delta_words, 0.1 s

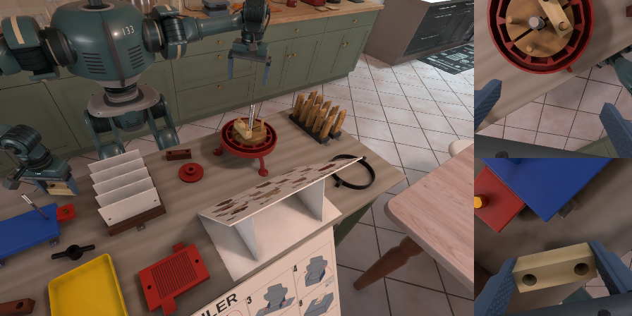R -519 630 448, -1 100 1, -100 -1 0, 79. L 58 390 771, -2 100 0, -97 -2 24, 110. Base. Camera 677, 4 71 70, 100 -6 0

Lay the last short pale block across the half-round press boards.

R right 12 up 49 away 2 ccw 3 close 10 L right 0
